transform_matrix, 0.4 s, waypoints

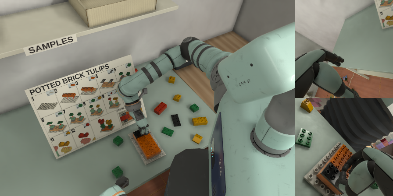R 301 -282 806, 0 0 -100, -62 78 0, 0, tips 15 33 88, 16 47 89, 5 36 60. L 387 122 986, 0 0 -100, -100 0 0, 81, tips 13 10 103, 18 -89 104, 3 -90 105. Base. Camera 225 253 1630, 7 -66 -75, -99 -16 4
right matrix: -0.785 -0.620 0.005 0.301 -0.620 0.785 -0.001 -0.282 -0.003 -0.004 -1.000 0.806; gripper: 0.000; thumb: 0.015 0.033 0.088; index: 0.016 0.047 0.089; middle: 0.005 0.036 0.060
left matrix: 0.000 -1.000 -0.003 0.387 -1.000 0.000 0.001 0.122 -0.001 0.003 -1.000 0.986; gripper: 0.081; thumb: 0.013 0.010 0.103; index: 0.018 -0.089 0.104; middle: 0.003 -0.090 0.105
base: 0.000 0.000 0.000

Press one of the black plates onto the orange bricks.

right matrix: -0.784 -0.621 0.004 0.300 -0.621 0.784 0.000 -0.282 -0.003 -0.003 -1.000 0.809; gripper: 0.012; thumb: 0.014 0.022 0.090; index: 0.014 0.056 0.092; middle: 0.005 0.036 0.062
left matrix: 0.000 -1.000 -0.003 0.386 -1.000 0.000 0.001 0.123 -0.001 0.003 -1.000 0.986
